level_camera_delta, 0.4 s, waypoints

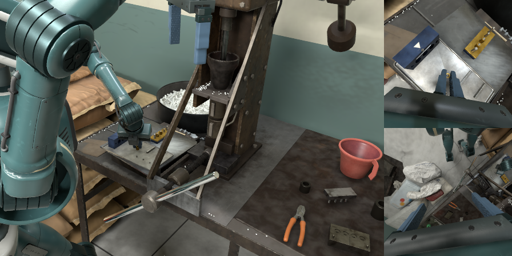R 2 204 663, 0 100 0, -41 0 91, 110. L -157 725 1132, 2 87 50, 100 0 -4, 9. Base. Camera 800, 3 49 87, 100 -6 0

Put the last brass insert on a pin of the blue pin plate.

R500500500 L523473532500515500491 B500500500
